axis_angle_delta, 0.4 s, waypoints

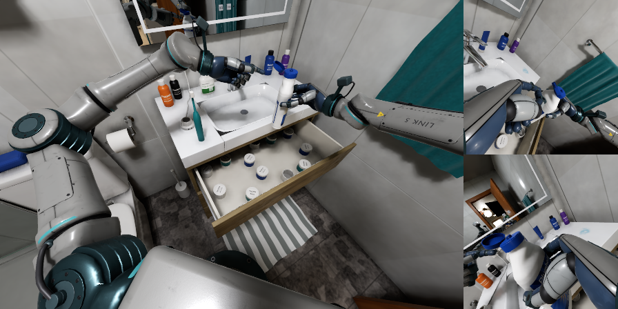R 648 -27 1026, 3 94 -34, 100 -3 0, 73, tips 14 2 123, 20 90 123, 4 89 123, -13 88 119, -28 85 105. L 588 80 1098, -27 -92 -27, -94 19 26, 0, tips 33 -78 95, 29 -110 116, 5 -29 74, -8 -26 68, -19 -28 64. Camera 123 20 1323, 60 17 -79, 27 -96 0

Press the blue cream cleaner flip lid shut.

right position: -0.1 0.0 0.2; gripper: 5.8; thumb: 0.4 4.1 -0.8; index: 0.0 -2.0 0.1; middle: 0.0 -1.3 -0.2; ring: 0.0 -0.6 0.0; little: 0.0 0.0 0.0
left position: -0.6 -3.4 1.9; rotation: 0.74 -0.17 0.65 1.9; thumb: 0.0 0.0 0.0; middle: 0.0 0.0 0.1; ring: 0.0 0.0 0.0; little: 0.1 0.0 0.0
